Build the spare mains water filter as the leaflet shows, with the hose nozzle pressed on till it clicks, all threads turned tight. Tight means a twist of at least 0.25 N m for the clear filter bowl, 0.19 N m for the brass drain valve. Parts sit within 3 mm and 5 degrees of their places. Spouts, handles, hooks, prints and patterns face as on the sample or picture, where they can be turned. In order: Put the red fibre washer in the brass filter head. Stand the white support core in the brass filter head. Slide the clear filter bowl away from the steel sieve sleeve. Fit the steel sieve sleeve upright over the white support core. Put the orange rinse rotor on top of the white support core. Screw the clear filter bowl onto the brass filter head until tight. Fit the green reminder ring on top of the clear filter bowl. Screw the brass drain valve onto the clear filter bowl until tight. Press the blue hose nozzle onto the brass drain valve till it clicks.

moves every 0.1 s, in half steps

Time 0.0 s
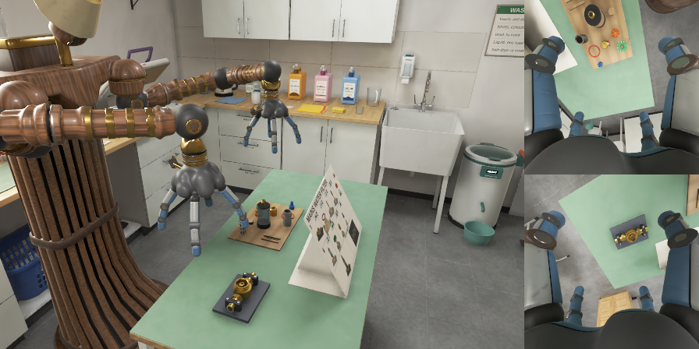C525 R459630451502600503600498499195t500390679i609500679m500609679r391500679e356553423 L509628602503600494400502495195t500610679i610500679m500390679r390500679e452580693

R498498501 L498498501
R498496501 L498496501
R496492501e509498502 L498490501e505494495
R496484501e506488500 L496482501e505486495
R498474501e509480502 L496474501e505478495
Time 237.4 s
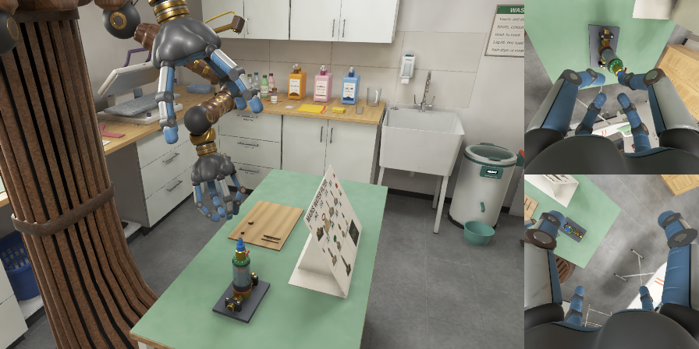C525 R473547419530594485450503414195t500390679i609500679m500609679r391500679e357477384 L471638478525592469588492546039t500530679i530500679m499471679r470500679e470567603

hold
hold
hold
hold
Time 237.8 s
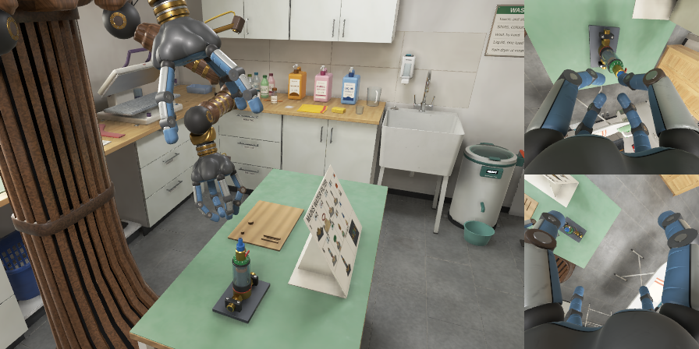C525 R473547419530594485450503414195t500390679i609500679m500609679r391500679e357477384 L471638479525592469588492546039t500530679i530500679m499471679r470500679e470567603

hold
hold
hold
hold
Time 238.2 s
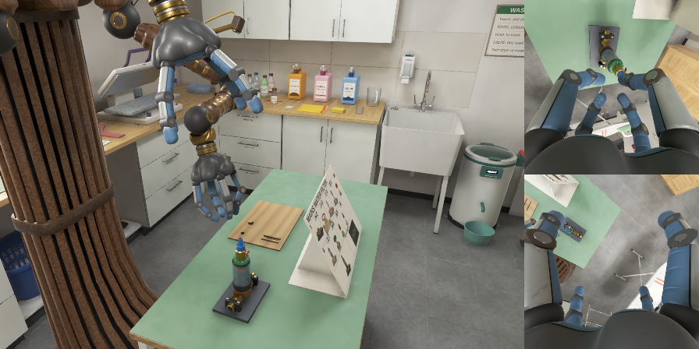C525 R473547419530594485450503414195t500390679i609500679m500609679r391500679e357477384 L470638479525592469588492546039t500530679i530500679m499471679r470500679e470567604

done
